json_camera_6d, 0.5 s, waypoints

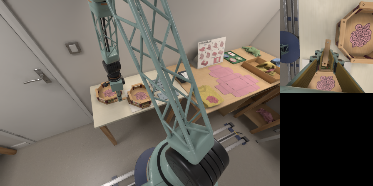R -171 44 883, -1 62 78, -30 -75 59, 19. Camera 807, 0 -63 -78
{"arm": {"position": [-0.171, 0.044, 0.883], "rotation": [-0.955, 0.227, -0.192, -0.298, -0.748, 0.594], "gripper": 0.019}}

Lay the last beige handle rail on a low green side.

{"arm": {"position": [-0.062, -0.010, 0.891], "rotation": [-0.942, -0.262, 0.212, 0.337, -0.731, 0.593], "gripper": 0.000}}
